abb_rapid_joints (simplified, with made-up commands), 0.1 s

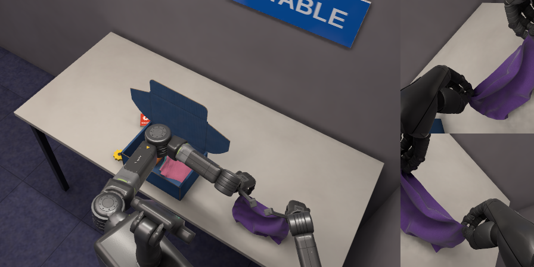R joints 71 44 -63 106 61 -73 29, 520 -147 959, -2 -1 -100, 89 46 -2, 0, tips 17 50 120, 23 59 125, 4 56 124, -13 53 122, -27 55 110. L joints 85 25 -83 111 49 -93 83, 475 34 959, -2 0 -100, -100 -2 2, 0, tips 16 -54 119, 23 -57 125, 3 -55 124, -13 -52 122, -27 -54 109. Torso joints 285. Base. Camera -168 -320 2297, 43 40 -81, 72 -69 4
T_ROB_R: MoveAbsJ [71.4,44.2,-63.1,105.7,60.8,-73.3,29.5], v10, fine, tool0;
T_ROB_R: g_MoveTo 0.0;
T_ROB_R: Set_thumb [17.1,49.6,120.0];
T_ROB_R: Set_index [23.5,59.4,125.3];
T_ROB_R: Set_middle [4.1,55.8,123.7];
T_ROB_R: Set_ring [-12.6,53.3,121.9];
T_ROB_R: Set_little [-27.2,55.1,109.5];
T_ROB_L: MoveAbsJ [85.3,25.4,-82.9,111.0,49.3,-92.6,83.2], v10, fine, tool0;
T_ROB_L: g_MoveTo 0.0;
T_ROB_L: Set_thumb [15.9,-54.3,118.8];
T_ROB_L: Set_index [23.4,-57.0,125.0];
T_ROB_L: Set_middle [3.2,-54.7,124.1];
T_ROB_L: Set_ring [-12.6,-52.3,122.0];
T_ROB_L: Set_little [-27.2,-54.1,109.1];
Set_torso [284.8];
Set_base [0.0,0.0,0.0];

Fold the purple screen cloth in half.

T_ROB_R: MoveAbsJ [71.8,40.8,-65.8,98.5,60.5,-70.6,26.8], v300, fine, tool0;
T_ROB_R: Set_thumb [19.1,69.2,108.9];
T_ROB_R: Set_index [20.4,41.6,118.0];
T_ROB_R: Set_middle [4.5,49.9,120.9];
T_ROB_R: Set_little [-27.1,55.0,109.5];
T_ROB_L: MoveAbsJ [83.5,25.5,-83.8,105.6,48.2,-88.2,79.6], v300, fine, tool0;
T_ROB_L: Set_thumb [18.6,-70.0,109.7];
T_ROB_L: Set_index [20.0,-40.9,117.9];
T_ROB_L: Set_middle [4.1,-48.2,121.0];
T_ROB_L: Set_ring [-12.6,-53.1,122.0];
T_ROB_L: Set_little [-27.0,-54.1,109.1];
Set_base [0.1,0.0,0.0];
